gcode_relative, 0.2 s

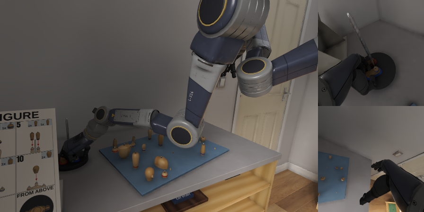R 507 -64 369, 0 0 -100, 100 0 0, 96, tips 15 -12 123, 21 106 124, 4 106 125, -13 107 122, -28 104 102. L 432 608 18, 30 9 -95, 24 -97 -2, 7, tips 18 -31 107, 18 -61 108, 7 -45 64, -11 -43 57, -22 -42 52. Base. Camera -250 414 394, 95 -20 -22, -19 -98 4

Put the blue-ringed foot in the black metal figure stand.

T1 G91 G1 X-0.1 Y-0.4 Z0.0
T2 G91 G1 X-0.2 Y-0.4 Z-4.5 A0.0 B0.0 C0.0 S0.0
